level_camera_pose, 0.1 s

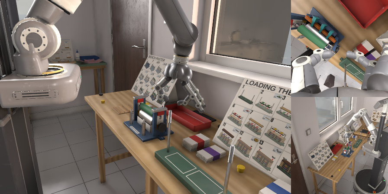R 121 308 838, -10 99 5, 92 12 -37, 38, tips 0 -32 158, 30 124 157, 0 29 160, -30 124 157. Base. Camera 463, 0 32 95, 100 -2 0
R530577460490599505592512463038t500500500i500500500m500500500r500500500 B500500500

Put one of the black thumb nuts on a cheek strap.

R536579462491600502599510486038i500500501
